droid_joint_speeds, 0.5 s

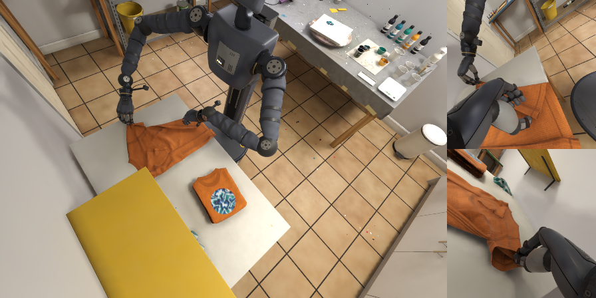R joints 52 60 -80 88 130 -15 -70, 580 -247 43, 30 24 -92, 61 70 38, 0, tips 15 43 125, 22 48 125, 6 52 127, -13 47 122, -28 49 110. L joints 62 38 -95 122 57 -47 4, 338 0 57, 0 0 -100, -10 100 0, 32, tips 15 -23 125, 21 -70 125, 4 -70 125, -12 -70 122, -28 -72 109. Torso joints 705. Base. Camera 803 461 1040, -42 -21 -89, -65 74 13

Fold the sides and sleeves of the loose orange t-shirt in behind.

[0.00, 0.00, 0.00, 0.00, 0.00, 0.00, 0.00, 1.00, 0.000, 0.000, 0.000, 0.000, 0.000, 0.000, 0.000, 0.000, 0.000, 0.000, 0.000, 0.000, 0.000, 0.000, 0.000, 0.00, -0.11, -0.13, -0.23, 0.28, 0.15, -0.54, 0.67, 0.000, 0.000, 0.000, 0.000, 0.000, 0.000, 0.000, 0.000, 0.000, 0.000, 0.000, 0.000, 0.000, 0.000, 0.000, 0.000, 0.000, 0.000, 0.000]
